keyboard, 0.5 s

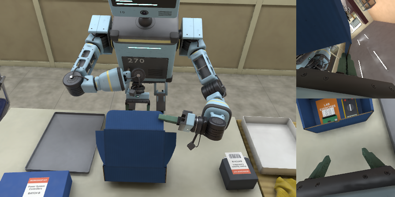R -42 813 884, -1 88 -47, -100 1 4, 90. L 61 635 686, -98 -8 20, -4 -85 -53, 2. Base. Camera 934, 1 62 79, 100 -1 0

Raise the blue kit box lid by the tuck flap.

L> f8 w25 i11 l1 x1
